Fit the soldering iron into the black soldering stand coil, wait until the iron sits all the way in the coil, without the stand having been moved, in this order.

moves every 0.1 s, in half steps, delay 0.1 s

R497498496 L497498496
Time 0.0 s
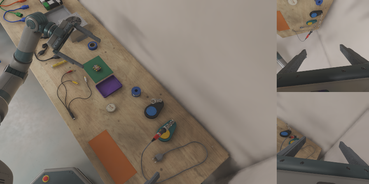C560 R530676266564528571576463446128e451734218 L449677398586531460548477585128e341719400

L503502490504502500500
L514508478509504500500
L530516459520508501500
L550524440529512501496
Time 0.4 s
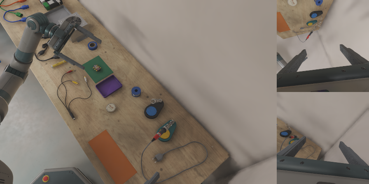C560 R530676266564528571576463446128e451734218 L451678395585533459550473583128e342719401

L562532424537516503500
L570536415541518504486
L573538409541520504500
L574538406541522504482
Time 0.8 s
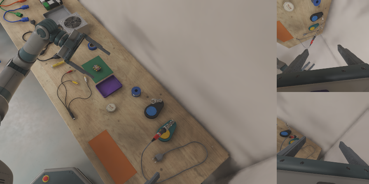C560 R530676266564528571576463446128e451734218 L463684382580544460558457569111e347711406

L575536404541524504500
L576536402541526504481
L570534410538526502500
L562530420533522502500
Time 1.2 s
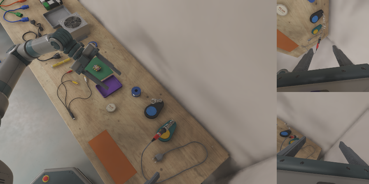C560 R530676266564528571576463446128e451734218 L476690368574555460567446551074e353698413

L555526430529520501500
L549522437524518501486
L543520444521516502500e561280505
L541520447519516503500e575296485
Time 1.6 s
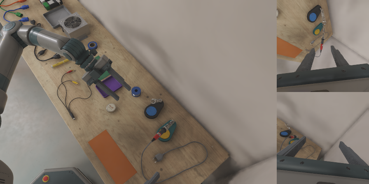C560 R530676266564528571576463446128e451734218 L486696356568563462574440531060e365660420

L542522445519516503496
R498498499 L551526437521520502500
L563532423526524502500
L574542410528528503500
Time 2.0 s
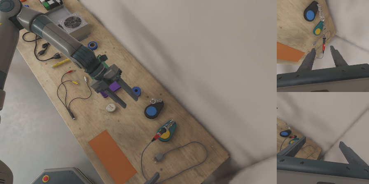C560 R530676266564528571576463446128e451734218 L495700346562569464577439515056e383631413

L581550402527530505500
L578554408525528504500
L571554417521526502500
L555548439517520502500
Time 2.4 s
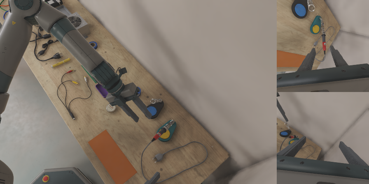C560 R530676266564528571576463446128e451734218 L507708333555576465580440495056e405618402

L538538457511514501500
L522524475
hold
hold
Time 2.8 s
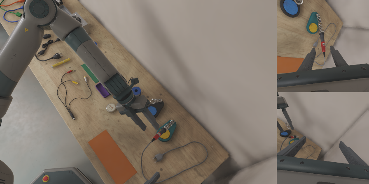C560 R530676266564528571576463446128e451734218 L514715326551579466580442485056e421617392

R497498496
hold
L499500497
L500502496
L506514492
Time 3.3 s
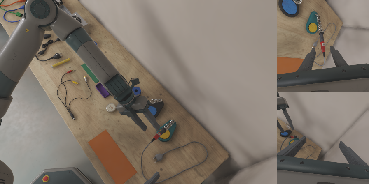C560 R530676266564528571576463446128e451734218 L514715326551579466580442485056e421617392

L515526485
L526544477503500499500
L533552472503500499492
L533554472
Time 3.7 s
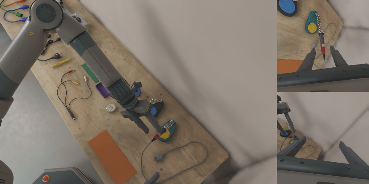C560 R530676266564528571576463446128e451734218 L518722323551579466580442484050e428619388

L528548476500500500494
L524536481
L516526486
L507514490
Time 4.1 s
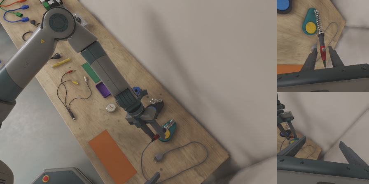C560 R530676266564528571576463446128e451734218 L523729320551579466580442484044e435624384

L501506494
hold
L499498497501500498460
L497498496501500498460
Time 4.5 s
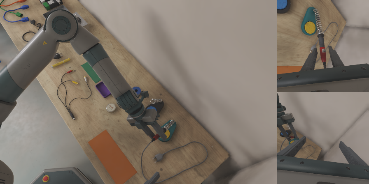C560 R530676266564528571576463446128e451734218 L524730320551579466580442484040e436625384

L497500496500500500460
hold
L496496495
L491492491
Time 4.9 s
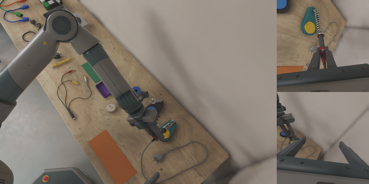C560 R530676266564528571576463446128e451734218 L524730320551579466580442484018e436625384

L485486485
L480480478
L476476472
L473474470
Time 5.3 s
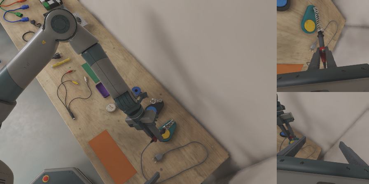C560 R530676266564528571576463446128e451734218 L522728317551579466580442484018e434624385

L472472467
L470468466
L468468463
L465464459
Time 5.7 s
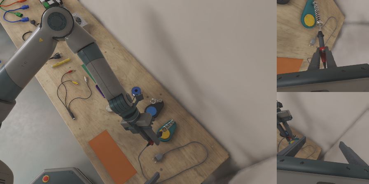C560 R530676266564528571576463446128e451734218 L517723312551579466580442484018e433622385

L463462458
L461460454
L462462455e497498501
L469468461e499508506
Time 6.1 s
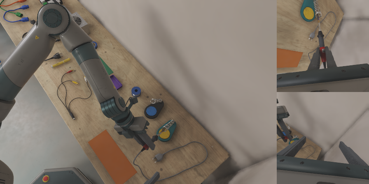C560 R530676266564528571576463446128e451734218 L511717305551579466580442484018e431620385

L475474471e501514507
Le503510504
hold
hold
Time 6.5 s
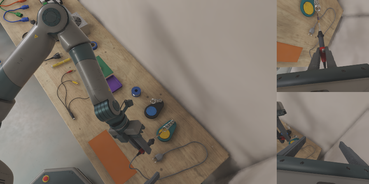C560 R530676266564528571576463446128e451734218 L508714301551579466580442484018e431622386

hold
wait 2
L496496495
L496494495
hold
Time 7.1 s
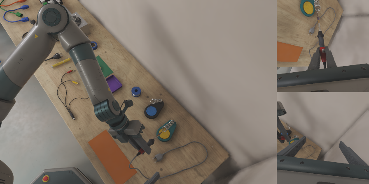C560 R530676266564528571576463446128e451734218 L508714301551579466580442484018e431622387

L496496495
hold
hold
hold
L489486494498500499500
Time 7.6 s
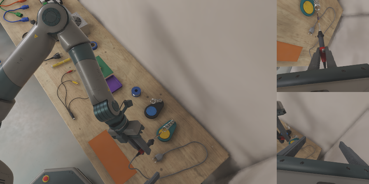C560 R530676266564528571576463446128e451734218 L508713301551579466580442484018e431621386

L481476497496498500500
L475462521491496500500
L475456552484494501500
L478454581478492502500
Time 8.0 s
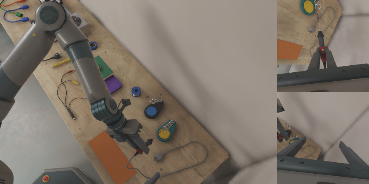C560 R530676266564528571576463446128e451734218 L506710301551578465580441487018e428621389

L483456597476492503500
L487458606476492503500e397542575
L491460608478492504500e400560574
L491462608477492506500e406576568
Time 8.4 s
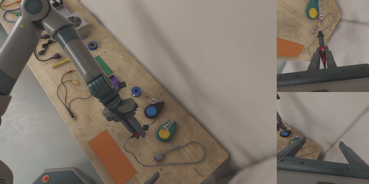C560 R530676267564528571576463446128e451734218 L503703317552574457581441498018e410624402

L491464604477492506500e413578558
L491470595479494505500
L492480579482496504500
L493492557487498502500
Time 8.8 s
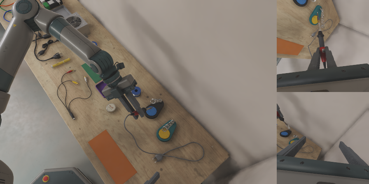C560 R530676266564528571576463446128e451734218 L501697337552568449583445511018e392639414

L495502536493498501500
L498504517496498500500
hold
hold
